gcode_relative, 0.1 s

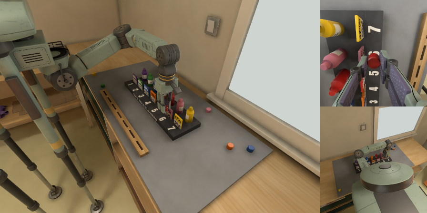R 582 -319 130, 0 0 -100, -100 0 0, 25. Base. Camera 242 -784 606, 43 64 -64, 84 -54 2

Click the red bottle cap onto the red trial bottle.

G91 G1 X17.6 Y15.0 Z6.5 A0.0 B0.0 C0.0 S16.6
